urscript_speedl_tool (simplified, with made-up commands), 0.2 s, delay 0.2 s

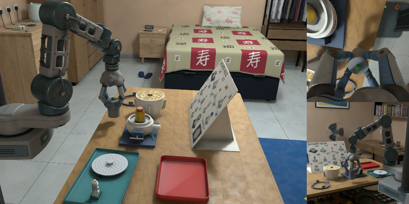R -177 572 1251, 0 100 0, -74 0 67, 47, tips 0 -32 156, 34 0 157, 0 34 157, -32 0 157. Base. Camera 675, 0 41 91, 100 -1 0

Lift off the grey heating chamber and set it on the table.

speedl(in_tool([-0.001, 0.001, 0.020, 0.00, 0.00, 0.00]), a=5)
rq_move(204)
set_thumb([0.000, 0.000, 0.000])
set_index([0.000, 0.000, 0.000])
set_middle([0.000, 0.000, 0.000])
set_ring([0.000, 0.000, 0.000])
set_base([0.000, 0.000, 0.00])
